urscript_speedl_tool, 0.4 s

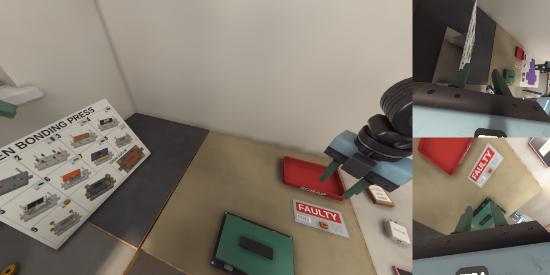R 306 312 186, 0 100 0, 53 0 -85, 40. L -493 190 319, 60 72 35, 80 -50 -34, 50. Base. Head -3 41. Camera 537, 0 66 75, 100 0 0

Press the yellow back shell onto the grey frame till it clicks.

speedl(in_tool([0.000, 0.000, 0.000, 0.00, 0.00, 0.00]), a=5) # right
rq_move(163) # right
speedl(in_tool([-0.006, -0.022, -0.132, 0.00, 0.00, 0.00]), a=5) # left
rq_move(139) # left
set_base([0.000, 0.000, 0.000])
set_head([0.00, 0.00])
